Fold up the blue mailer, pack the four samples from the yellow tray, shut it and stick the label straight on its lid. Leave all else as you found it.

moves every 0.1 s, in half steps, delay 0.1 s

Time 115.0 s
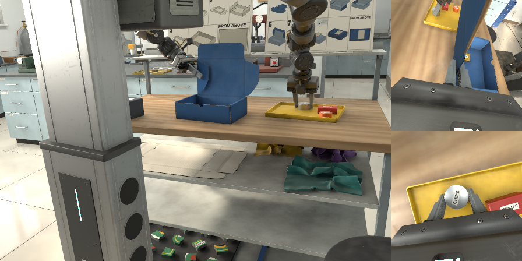C517 R605577570520592533586500449048e577479496 L504544592567556452445496417006e409468594

hold
hold
R495460496
R488418490e550428474
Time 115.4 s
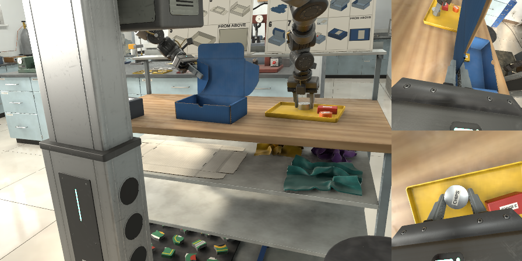C517 R605577570520592533586500449048e577479496 L504544592567556452445496417006e409468594

R469390472e567404457
R444400448
R422426427
R409458416
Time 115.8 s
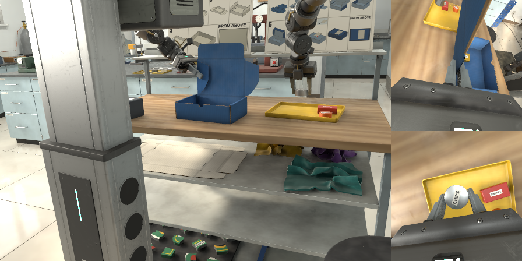C517 R599560565520592534586500449048e589464488 L504544592567556452445495417006e409468594

R399484408
R395496410
R387502424e499502502
R376500443e479504535
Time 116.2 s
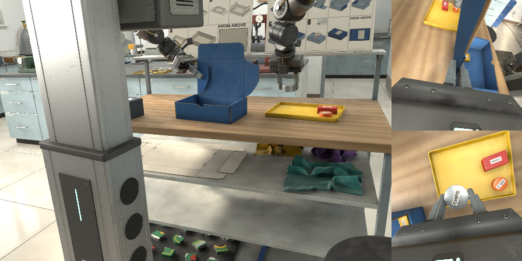C517 R580554548520592534586500449048e595460479 L504544592567556452445496417006e409468593

R367498478e453506572
R361500504e429512597
R360502524e411512610
R363502529e396508609
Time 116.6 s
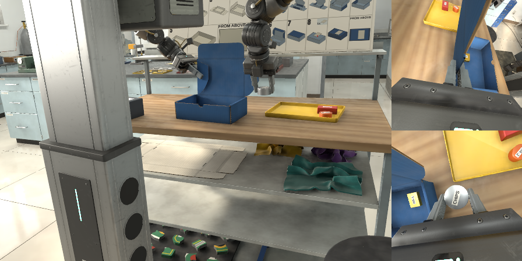C517 R555554541520592534586500449048e588461490 L504544592567556452445496417006e409468594

R364502535e381492609
R368508536e375496596
R385528535e389518571
R407556527e409548544
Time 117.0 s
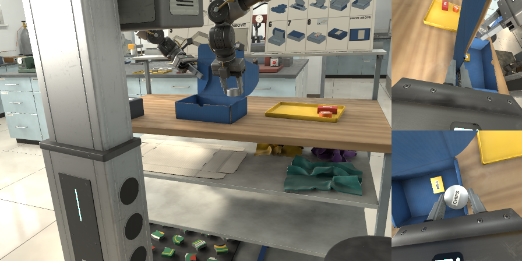C517 R528555548520592533586500449048e565461511 L504544592567556452445495417006e409468594

R446586515e444572514
R479600506e475588489
R500582500e497568482
R504554498
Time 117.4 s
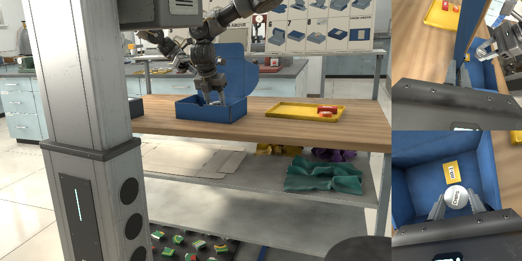C517 R515572552520592533586499449048e552477515 L504544592567556452445496417006e409468594

R503526500
R501516498500500500515
R501506498500500500513
hold
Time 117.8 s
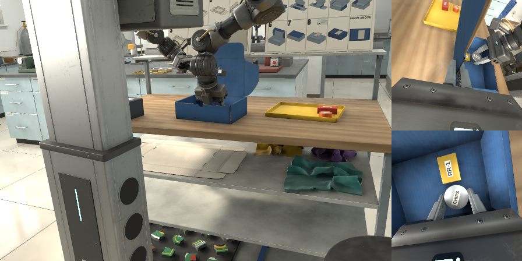C517 R515577552520592533586500449048e551480514 L504544592567556452445495417006e409468594

hold
hold
hold
hold
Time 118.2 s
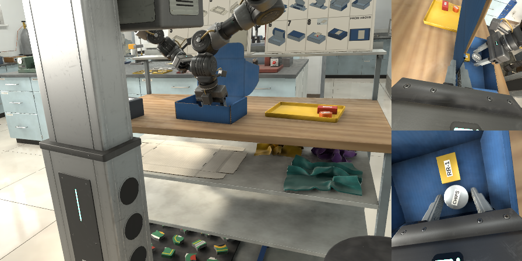C517 R515577552520592533586500449062e552480514 L504544592567556452445496417006e409468594

hold
hold
R500458500
R502414501500500500497
R508390499500500500507e516410518
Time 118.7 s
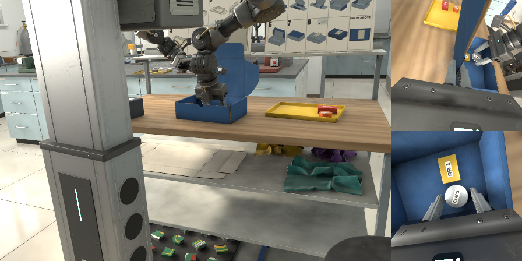C517 R515572552520592534586500449061e552479515 L504544592567556452445495417006e409468594

R524398494e521394515
R561428480e551418488
R600462471500502500500e590452455
R626488464500512500500
